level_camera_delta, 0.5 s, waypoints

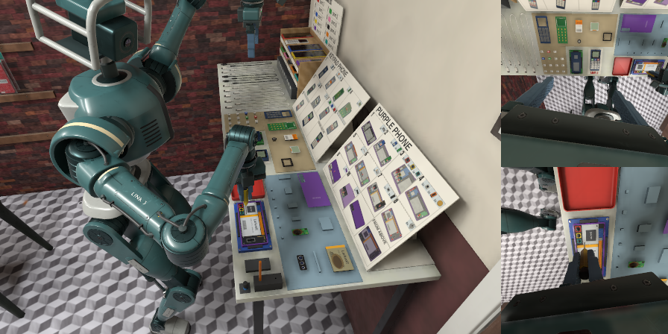R -28 680 664, 0 100 0, 96 0 27, 13. L 2 375 1029, 0 100 0, -11 0 -99, 110. Base. Camera 776, -1 65 76, 100 2 0

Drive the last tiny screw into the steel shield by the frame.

R500497500500465500487 L501500500500500500500 B500500500
